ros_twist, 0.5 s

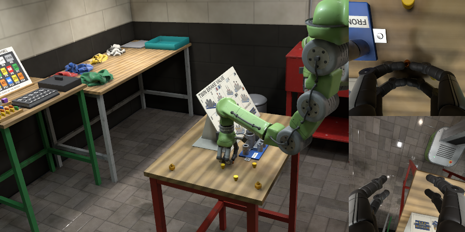R 266 -491 127, 0 0 -100, -29 96 0, 83, tips 19 -50 147, 18 49 146, -18 49 147, -18 -49 147. L 465 89 4, 0 0 -100, 0 100 0, 8, tips 19 12 130, 18 -12 131, -18 -6 129, -18 6 129. Base. Camera -116 1402 882, 49 -77 -41, -86 -50 -9

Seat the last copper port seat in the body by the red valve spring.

right_twist: {linear: {x: 0.000, y: 0.000, z: 0.000}, angular: {x: 0.00, y: 0.00, z: 0.00}}
right_gripper: {position: 0.064}
right_thumb: {thumb_x: 0.000, thumb_y: 0.018, thumb_z: 0.000}
right_index: {index_x: 0.000, index_y: -0.027, index_z: 0.000}
right_middle: {middle_x: 0.000, middle_y: -0.025, middle_z: 0.000}
right_ring: {ring_x: 0.000, ring_y: 0.025, ring_z: 0.000}
left_twist: {linear: {x: -0.033, y: -0.043, z: 0.119}, angular: {x: -0.02, y: 0.00, z: 1.05}}
left_gripper: {position: 0.000}
left_thumb: {thumb_x: 0.000, thumb_y: 0.000, thumb_z: 0.000}
left_index: {index_x: 0.000, index_y: 0.000, index_z: 0.000}
left_middle: {middle_x: 0.000, middle_y: 0.000, middle_z: 0.000}
left_ring: {ring_x: 0.000, ring_y: 0.000, ring_z: 0.000}
cmd_vel: {linear: {x: 0.000, y: 0.000}, angular: {z: 0.000}}
